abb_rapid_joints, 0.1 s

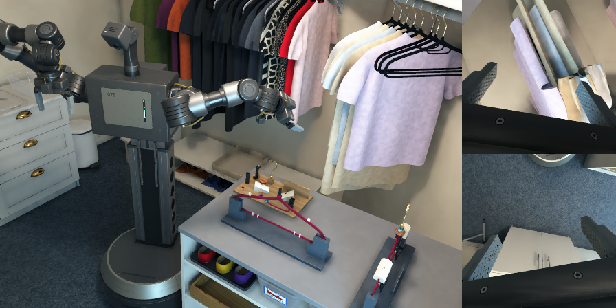R joints 143 32 -89 127 -83 53 -171, 336 -191 461, 0 0 -100, 0 100 0, 110. L joints 107 3 68 112 37 31 -140, 181 702 473, -64 55 -53, -76 -35 56, 110. Torso joints 750. Base. Camera 1605 664 1111, -85 -12 -51, -17 98 4
T_ROB_R: MoveAbsJ [143.2,32.2,-89.0,127.4,-83.5,53.4,-171.0], vmax, fine, tool0;
T_ROB_R: g_MoveTo 110.0;
T_ROB_L: MoveAbsJ [106.9,3.5,68.4,112.0,37.5,31.4,-140.3], vmax, fine, tool0;
T_ROB_L: g_MoveTo 110.0;
Set_torso [750.5];
Set_base [0.0,0.0,0.0];

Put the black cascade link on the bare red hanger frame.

T_ROB_L: MoveAbsJ [111.2,5.6,72.2,112.4,40.4,20.1,-137.5], vmax, fine, tool0;
Set_base [-0.2,0.0,0.0];
